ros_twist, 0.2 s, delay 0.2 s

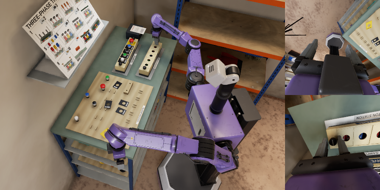R 157 -810 88, -11 -2 -99, 49 87 -7, 34. L 564 161 320, 0 0 -100, 0 -100 0, 94. Base. Camera 569 610 1397, -13 -58 -81, -98 18 3

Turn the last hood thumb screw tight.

right_twist: {linear: {x: 0.003, y: 0.000, z: 0.002}, angular: {x: 0.00, y: -0.04, z: 2.17}}
right_gripper: {position: 0.034}
left_twist: {linear: {x: 0.000, y: 0.000, z: 0.000}, angular: {x: 0.00, y: 0.00, z: 0.00}}
left_gripper: {position: 0.094}
cmd_vel: {linear: {x: 0.000, y: 0.000}, angular: {z: 0.00}}
